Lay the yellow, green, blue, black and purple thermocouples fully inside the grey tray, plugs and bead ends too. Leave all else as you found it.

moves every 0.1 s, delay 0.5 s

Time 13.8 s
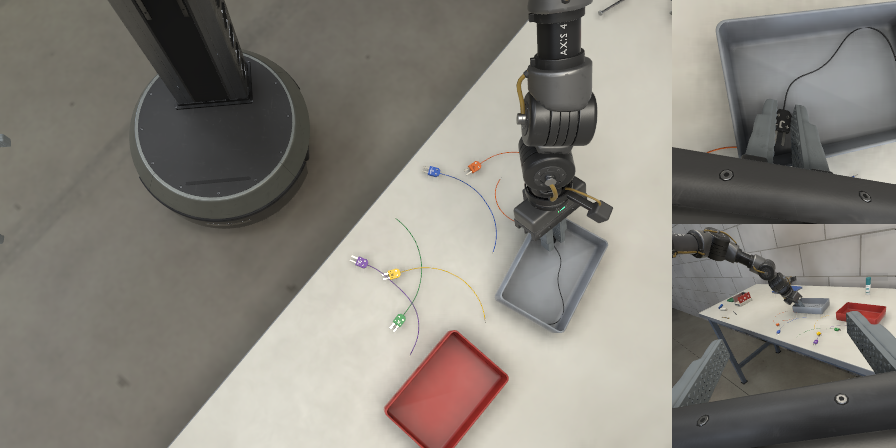C578 R399669296600507503503500400110e290691335 L592751291532585457420500441015e564649367

hold
L500486500499500500500
L497472500498500499500
L483467499497497498500
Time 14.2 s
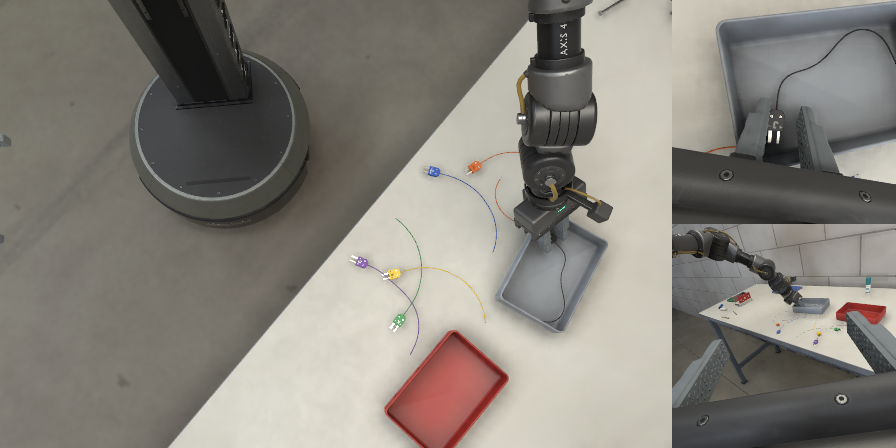C578 R399669296600507503503500400110e290691335 L592751291532585457420500441026e564649367

L467472498497494498500
L454483497498492498500
L447492496498490498500e494498481
L443499495498489498500
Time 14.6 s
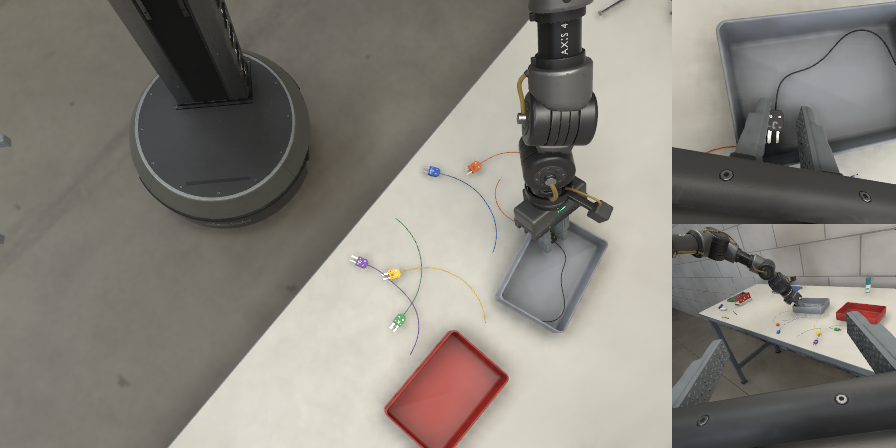C578 R399669296600507503503500400110e290691335 L592747291532584456420499440026e565647370

L443500495498489498500
L442500496499489498500
L441500497499489497500
L441500496499489497500e462510436
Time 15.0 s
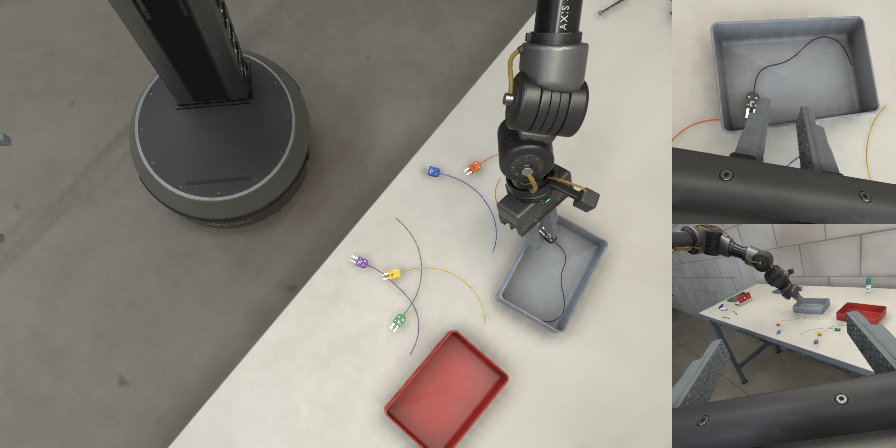C578 R399669297600507503503500400110e290691335 L578738291538581456425499434026e565644369

L441501495499490498500e450504431
L442500495499489498500e438494427
L442500496499489497500e423484425
L443503496499489496500e413483431
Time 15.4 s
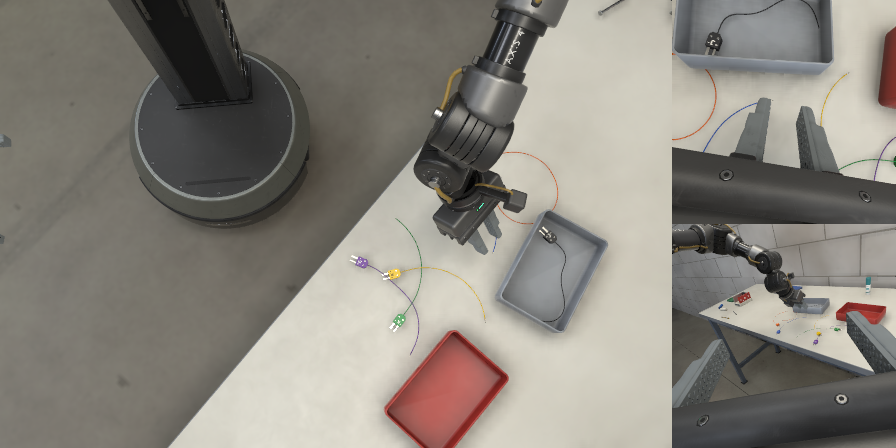C578 R399669296600507503503500400110e290691334 L555737289547579460436499423026e557647352

L447508497499489496500e411489445
L457516498499490497500e425500463
L471521499500493498500e448511480
L486516500e474511492
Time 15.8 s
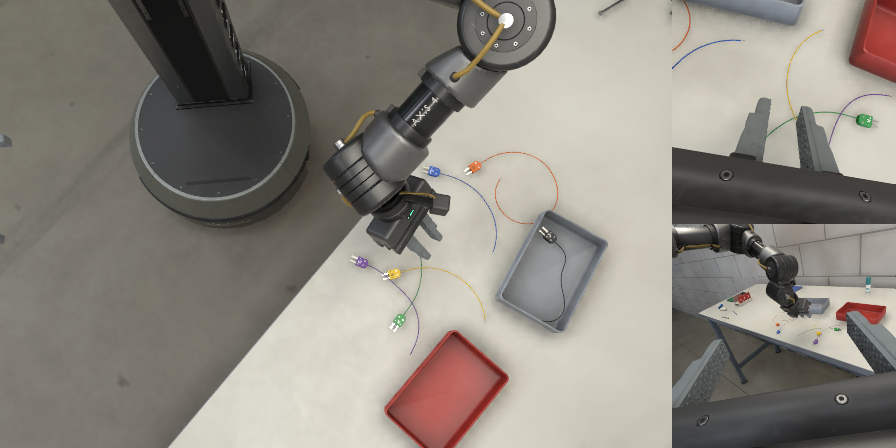C578 R400669296600507503503500400110e290691335 L531737287554577466448499415026e534645324

L495507500e489504497
hold
L500500501
hold
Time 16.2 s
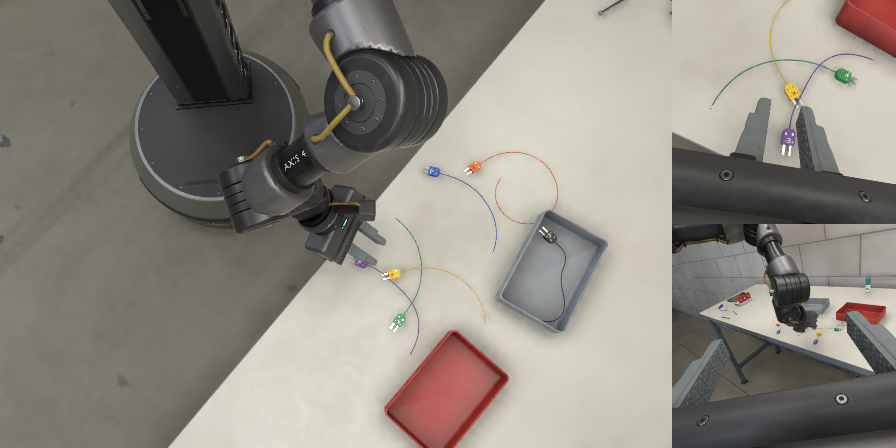C578 R399669296600507503503500400110e290691335 L512742286561574472459499409026e505645308

L502505498500500500506
L505515494
L506521493
L504520494
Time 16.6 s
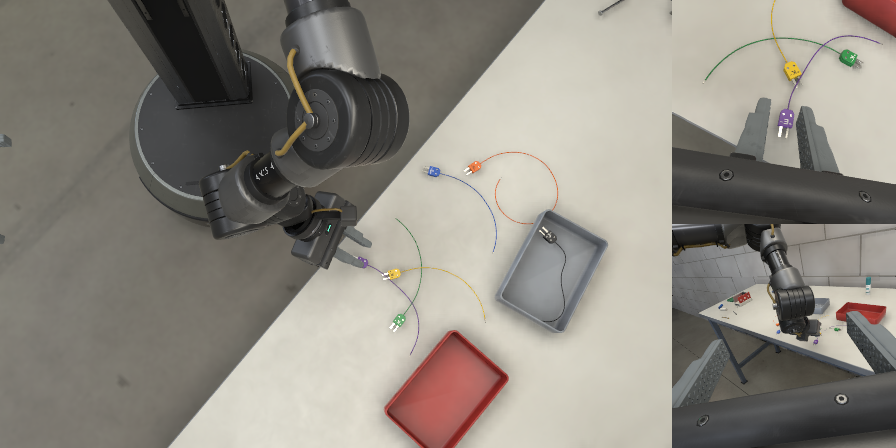C578 R400669296600507503503500400110e290691335 L510745286562574473461500408026e502646307

L501514498
L499507500
hold
hold
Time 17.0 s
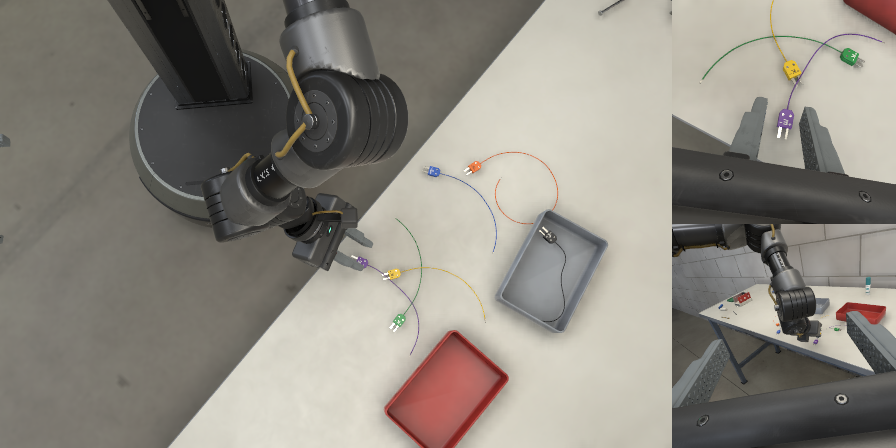C578 R399669296600507503503500400110e290691335 L511748285562574474461500408032e502649308

hold
L501500499500500500468
hold
L500499500
